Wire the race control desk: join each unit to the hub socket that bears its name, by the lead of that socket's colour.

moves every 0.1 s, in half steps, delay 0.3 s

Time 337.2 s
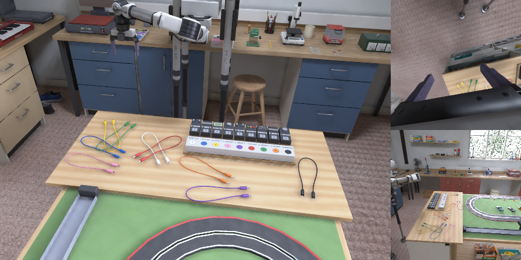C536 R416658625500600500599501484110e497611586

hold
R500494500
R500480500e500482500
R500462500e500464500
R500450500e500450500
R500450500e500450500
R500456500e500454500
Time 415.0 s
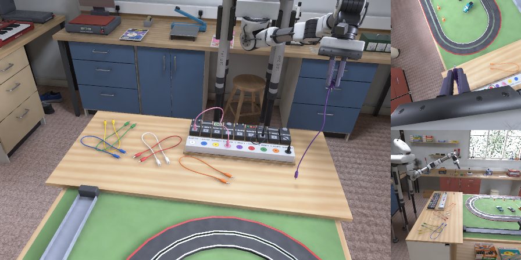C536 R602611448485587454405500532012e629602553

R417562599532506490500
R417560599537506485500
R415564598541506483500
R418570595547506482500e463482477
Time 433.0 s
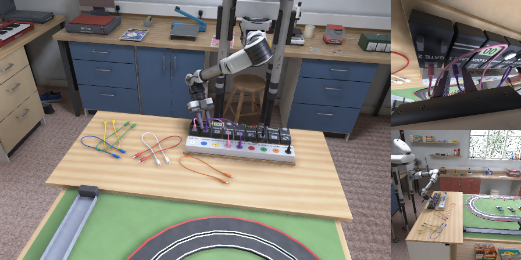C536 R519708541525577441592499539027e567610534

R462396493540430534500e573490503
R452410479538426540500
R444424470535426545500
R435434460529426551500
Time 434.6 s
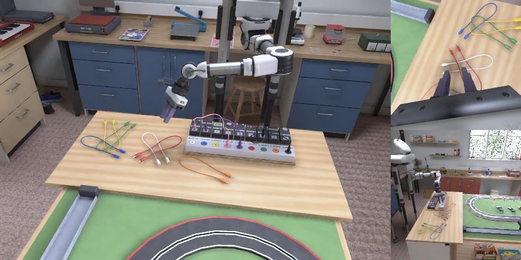C536 R469687511451582471448499585027e586631531

R466588479491490506500
R481568488e471542508
R492540495
R498518499
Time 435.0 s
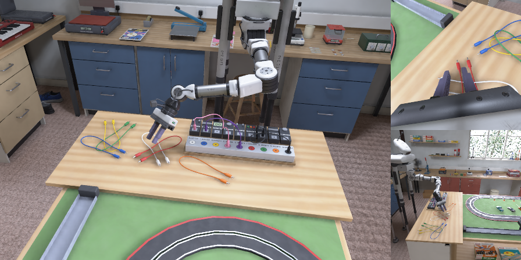C536 R457707502449572453431499573027e575648533

hold
hold
hold
hold
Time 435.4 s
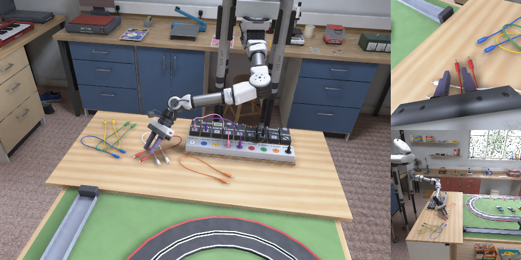C536 R455714501449571451431500572027e574651533

R481514486
R466526474
R465532476
R481528486
R492522495
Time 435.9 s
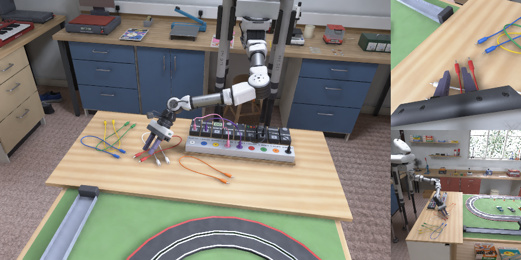C536 R452717499449571451431500572027e570652534

R499518497
R500514500
R500512500
hold
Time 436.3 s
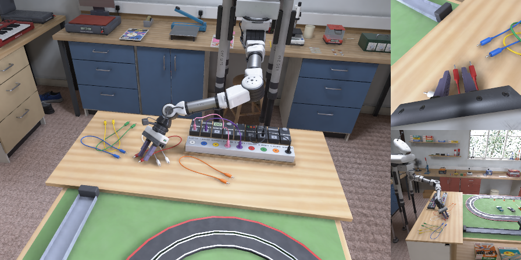C536 R450721497449571451431500572027e566655535

hold
R500504500500500500500
R500504500500500500472
hold
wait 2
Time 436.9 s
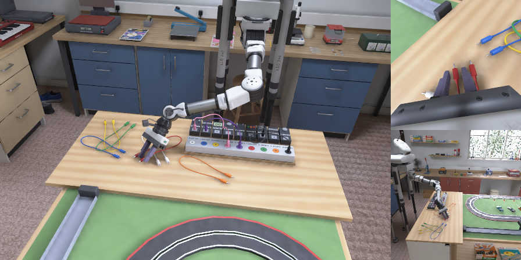C536 R450722497449570451431500572027e566656535

hold
hold
hold
hold
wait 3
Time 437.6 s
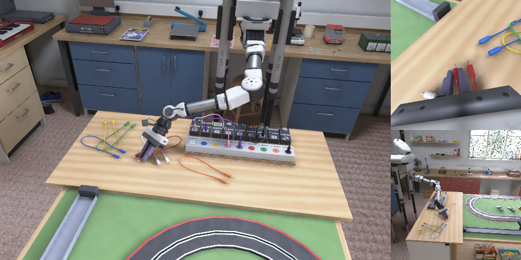C536 R449722497448570451431500572012e566656535

hold
R502480497
R504452498e506466490
R502408504e512440484
R506380509e515430483
R508366514501500498500e523422486
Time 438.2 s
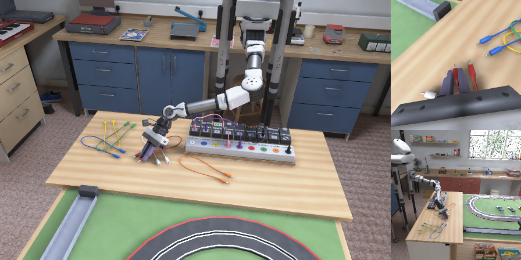C536 R450720497449571451431500572012e567653534

R511366521e521422489
R512368526503500499500e519420493
R514368530504500498500
R514368530
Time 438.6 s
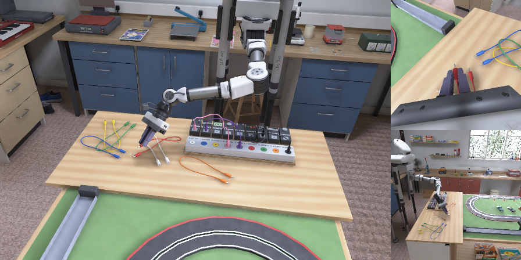C536 R451697499449571451431500572012e571638531

R515368528502500497500
R515368528502500497500
R514368530502500497500
R514370530505498496500
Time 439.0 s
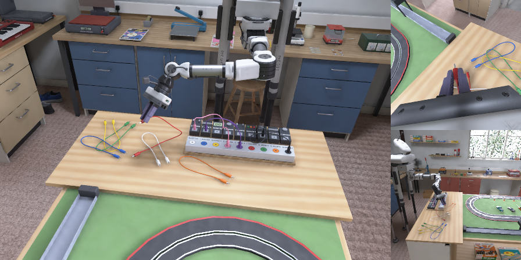C536 R454670505450572452431500572012e574623531

R515368528
R517364529505500496500
R517356529
R509334520502500497500e476438523
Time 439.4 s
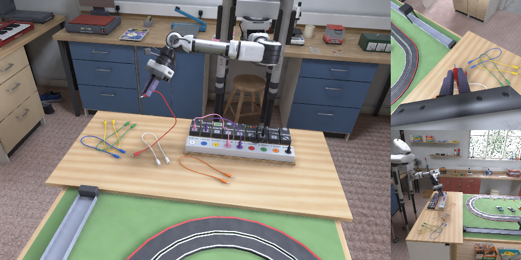C536 R457644511452575454430500572012e575609534

R502336508e456466515
R499440502e468522494
R499542497e497552482
R499500494
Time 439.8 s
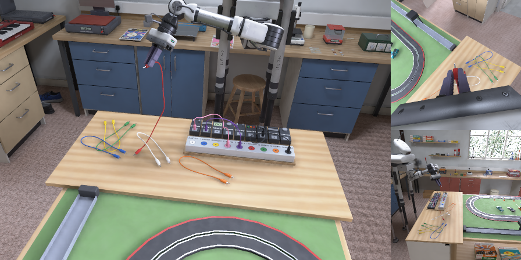C536 R460612516454576455431500572012e571597538

R499398497
R501430506
R500532504500500500500
R500500493
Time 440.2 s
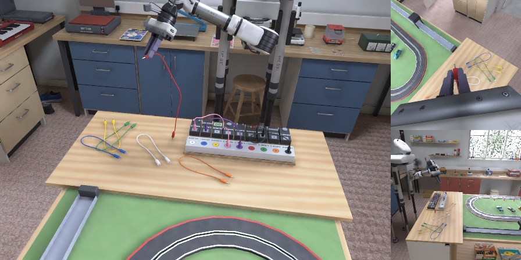C536 R460607515454576455431500572012e568597538

R499400494e464464520
R500428507e468492506
R500530507e493540484
R500500493
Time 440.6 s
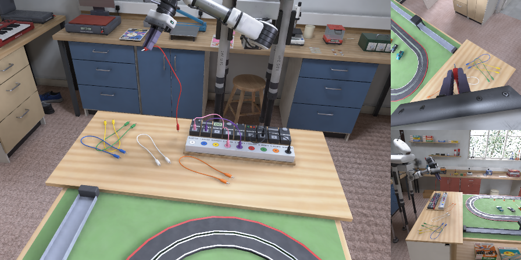C536 R460600515454576455431500572012e566594539

R500398493
R500408507
R501506510
R500556493
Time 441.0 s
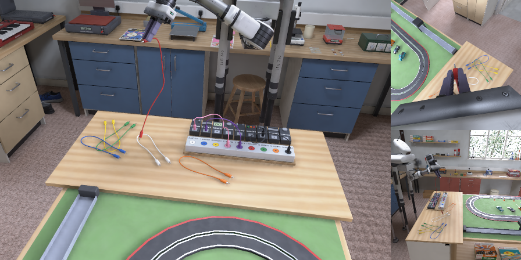C536 R460592514454577455431500572012e562593540

R501534491
hold
hold
hold
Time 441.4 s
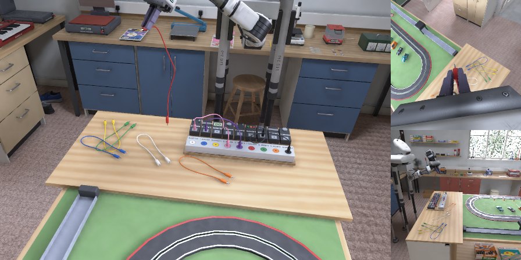C536 R460590515454576455431500572012e563594540

hold
hold
hold
hold
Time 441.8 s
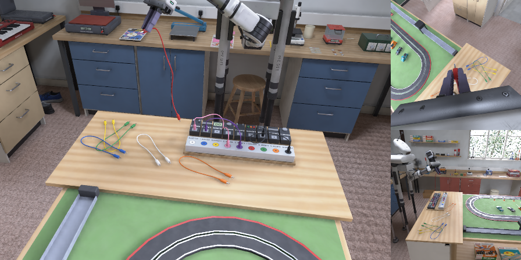C536 R460590516454576455431500572012e563594540

hold
hold
hold
hold
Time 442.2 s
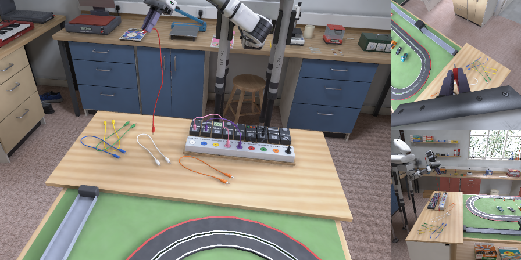C536 R460590516454576455431500572012e563594540

hold
hold
hold
hold
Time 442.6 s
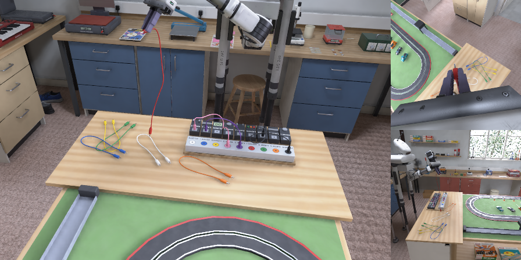C536 R460590516454576455431500572012e563594540

hold
hold
hold
hold
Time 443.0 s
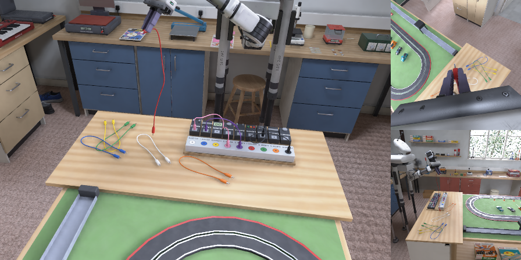C536 R460590516454576455431500572012e563594540

hold
hold
hold
hold
